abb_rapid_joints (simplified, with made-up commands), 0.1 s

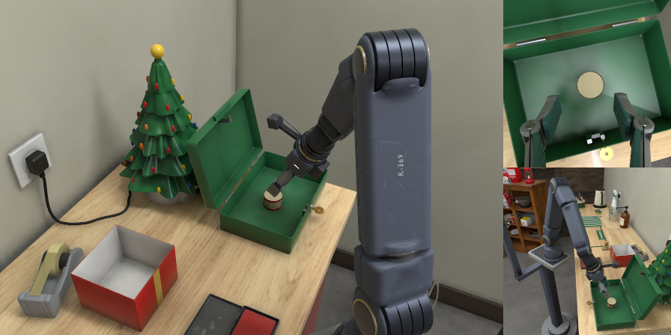R joints -1 19 -17 124 58 26 81, 527 -34 1009, 43 19 -88, 55 -83 9, 60. Camera -155 320 1659, 72 -30 -63, -35 -93 3
MoveAbsJ [-1.1,18.5,-17.0,124.4,58.1,26.5,80.5], v10, fine, tool0;
g_MoveTo 60.1;

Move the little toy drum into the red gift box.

MoveAbsJ [0.0,20.4,-14.8,127.1,71.0,21.2,80.0], v150, fine, tool0;
